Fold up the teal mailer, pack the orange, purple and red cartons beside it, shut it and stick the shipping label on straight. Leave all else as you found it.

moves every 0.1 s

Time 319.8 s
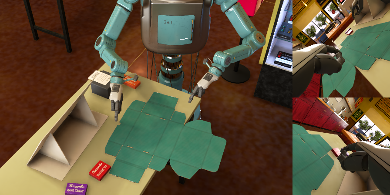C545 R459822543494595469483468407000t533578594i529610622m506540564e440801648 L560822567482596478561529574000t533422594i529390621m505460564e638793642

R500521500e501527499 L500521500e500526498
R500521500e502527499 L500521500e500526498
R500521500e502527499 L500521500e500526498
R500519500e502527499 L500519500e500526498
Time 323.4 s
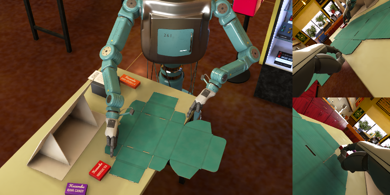C545 R454848512494595468483467407000t533578594i529610622m506540564e450797621 L560847566481595477561530574000t533422594i529390621m505460564e637817643

hold
R501504500 L500504499
R501509501 L499507498
R502512501 L499508497
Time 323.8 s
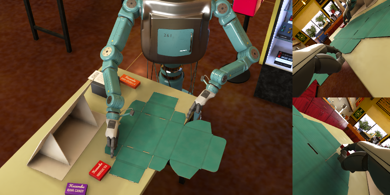C545 R454850512494595468483467407000t533578594i529610622m506540564e450797621 L559849566481595477561530574000t533422594i529390621m505460564e636817643

R501511501 L499507497
R501507500 L499504498
L499502499
hold
hold
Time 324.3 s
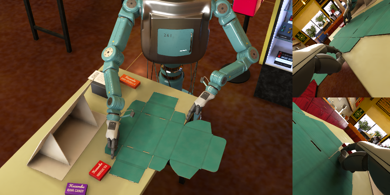C545 R455852512494594467483467407000t533578594i529611621m506540564e452798621 L559851565481595477561530574000t533422594i529390621m505460564e635818643

R503502501i500499500 L498501494
R505501503 L497501490
R507501505 L499501496
R509500507502499499500i501497501 L504500507
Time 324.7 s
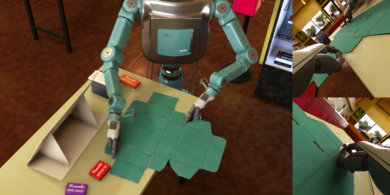C545 R456852513494594468483467407000t533578594i528612620m506540564e451799622 L558851563481595477561530574000t533422594i529390621m505460564e634818642

R511499511503498499500 L509500514500499500500
R512499514504498500500i501496501 L511501516
R511499517504498500500 L512501517
R510499520504498499500i500496501 L512501518500499500500i500501500
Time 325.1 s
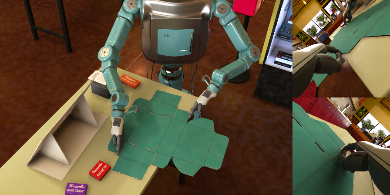C545 R461851518495596471485471406000t533578594i529611620m506540564e446801625 L562851568481595477560530574000t533422594i529389621m505460564e639818647

R508498524504498499500i500496502 L514501516
R505498528505498499500e476500515 L515501513
R502498532505497499500i500496502 L517501508i500501500
R500499535505497500500 L517501505500499500500
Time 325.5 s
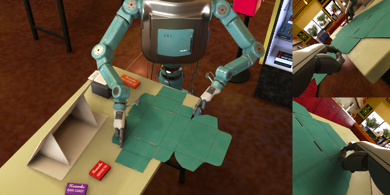C545 R463850531497597477488477404000t533578594i529611621m506540564e436802631 L569851575481595476559531575000t533422594i529389621m505460564e645816653

R499499536505497500500i500495501 L516503501i499502501
R498499537505498499500 L515504500500499500500i499502501
R498499536505498499500 L514504498
R499499536506497499500i501496502 L513503497500499499500i500503501
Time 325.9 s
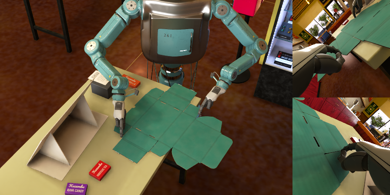C545 R463849546498598482490482402000t533578594i528610621m506540564e426801640 L575852575480595475558532575000t533422594i528389621m505460564e650813656

R499499536506497500500i501495502e480491518 L512503494
R500498537506497500500i501495502e480489518 L511502493501499499500
R500498536507496500500 L510502492501499500500i501503501
R500498535508495499500i500497501 L508500490500499500500i501500501
